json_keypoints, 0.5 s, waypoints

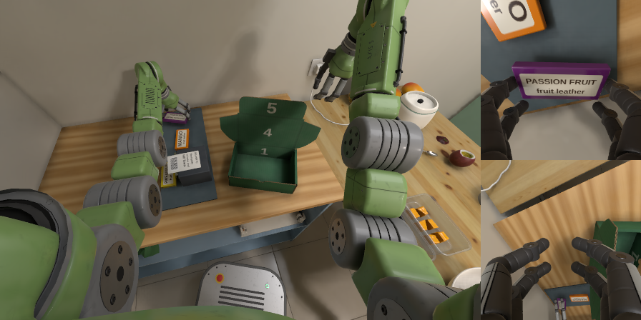R 673 -178 269, 14 14 -98, -99 1 -14, 28, tips 18 -22 147, 18 22 147, -18 22 146, -18 -22 147. L 734 395 48, 31 0 -95, 1 100 0, 106, tips 19 61 147, 18 -61 147, -18 -53 148, -18 54 149. Base. Head 8 56. Camera 107 11 665, 55 8 -83, 14 -99 0
{"right": {"points": [656.3, -194.2, 386.2, 696.8, -177.8, 271.9, 649.5, -177.4, 265.2], "thumb": [18.3, -21.9, 146.5], "index": [18.4, 21.9, 146.5], "middle": [-18.4, 21.5, 146.3], "ring": [-18.4, -21.9, 146.7]}, "left": {"points": [697.5, 395.9, 161.8, 734.6, 458.5, 47.5, 733.8, 332.5, 47.7], "thumb": [18.7, 60.8, 147.1], "index": [18.4, -61.2, 147.1], "middle": [-18.4, -53.4, 148.3], "ring": [-18.4, 54.0, 148.6]}, "base": [0.0, 0.0, 0.000], "head": [0.139, 0.974]}

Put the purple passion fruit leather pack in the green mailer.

{"right": {"points": [655.8, -194.4, 387.0, 696.7, -178.0, 272.8, 648.7, -177.6, 265.9], "index": [18.4, 21.8, 146.5], "middle": [-18.4, 21.7, 146.9], "ring": [-18.4, -22.5, 146.3]}, "left": {"points": [643.3, 347.5, 231.7, 680.2, 403.0, 117.6, 680.4, 292.1, 117.6], "thumb": [18.7, 54.0, 147.9], "index": [18.4, -53.3, 148.1], "middle": [-18.4, -51.2, 148.4], "ring": [-18.4, 51.9, 148.6]}, "base": [-0.1, -0.5, 0.000]}
